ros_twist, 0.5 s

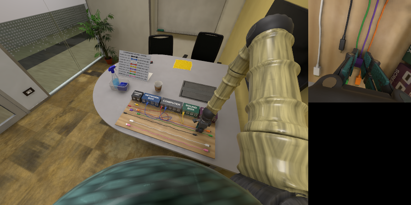R 522 -448 34, 0 0 -100, 88 -48 0, 20. Camera 128 -12 887, 65 -10 -75, -15 -99 0

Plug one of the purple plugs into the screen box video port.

twist: {linear: {x: 0.036, y: 0.003, z: 0.079}, angular: {x: -0.01, y: -0.01, z: 0.83}}
gripper: {position: 0.000}
